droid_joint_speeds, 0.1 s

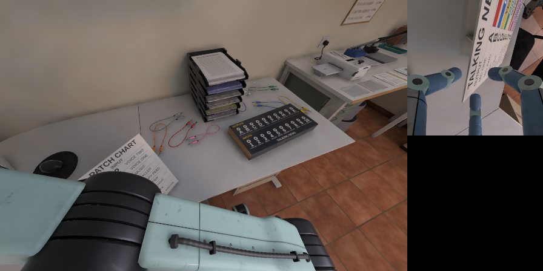R joints -71 47 35 -11 95 -125, 227 600 1013, 0 0 -100, -96 -26 0, 44, tips 0 -30 146, 26 15 147, -26 15 146. Torso joints 150. Base. Camera 54 184 1394, 58 -21 -79, -34 -94 0

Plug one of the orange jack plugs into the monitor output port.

[-0.02, 0.10, -0.34, -0.01, 0.24, -0.03, 0.69, 0.000, 0.000, 0.000, 0.000, 0.000, 0.000, 0.000, 0.000, 0.000, 0.000, 0.000, 0.000, 0.00]
